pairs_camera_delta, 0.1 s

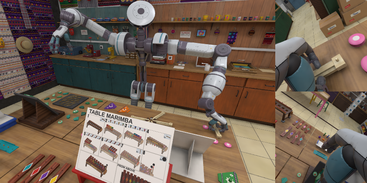R -550 -308 1020, 0 91 42, -37 39 -84, 119, tips 21 -14 152, 30 130 154, 6 130 155. L 611 309 1065, 1 90 43, -97 -9 21, 10, tips 24 -35 133, 26 -79 135, 9 -54 87. Base. Camera 1536, 1 -90 -43

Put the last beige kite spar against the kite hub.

R: position x=+0 y=-1 z=+1 thumb thumb_x=+0 thumb_y=+0 thumb_z=+0 | L: position x=-20 y=-36 z=-6 rotation rx=+0.0 ry=+5.4 rz=+2.6 grip=-10 thumb thumb_x=+0 thumb_y=-8 thumb_z=-2 index index_x=+1 index_y=+8 index_z=-2 middle middle_x=+0 middle_y=+0 middle_z=-4 | base forward=+0 left=+0 turn_left=+0.0
